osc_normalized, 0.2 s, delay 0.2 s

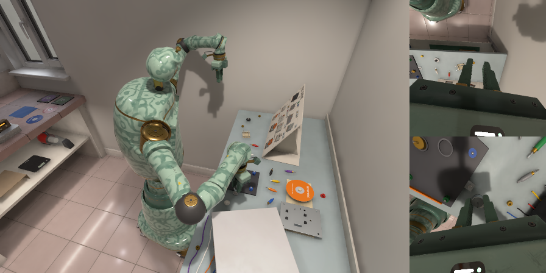R 406 -294 80, 0 0 -100, 49 -87 0, 23. L 391 311 310, 1 0 -100, 50 86 1, 21. Base. Camera 284 -886 857, 0 78 -63, 100 -4 -5

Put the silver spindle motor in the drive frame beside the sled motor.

[0.000, 0.000, 0.000, 0.000, 0.000, 0.000, 0.73, 0.002, 0.001, -0.001, 0.000, 0.000, 0.000, 0.61, 0.051, 0.028, 0.099]
